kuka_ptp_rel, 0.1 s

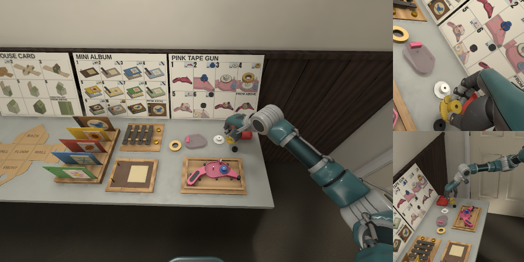R joints 34 43 -44 98 47 -60 9, 566 -148 88, -1 0 -100, 87 49 -1, 16, tips 15 30 124, 24 61 125, 6 61 125, -10 42 56, -22 42 51. Torso joints 751. Base. Head 0 52. Camera 128 -4 685, 61 0 -79, 0 -100 0

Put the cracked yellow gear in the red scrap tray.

PTP_REL {A1 2.34, A2 -0.60, A3 -0.08, A4 -5.55, A5 6.49, A6 0.65, A7 -9.43}
GRIP(0.7)
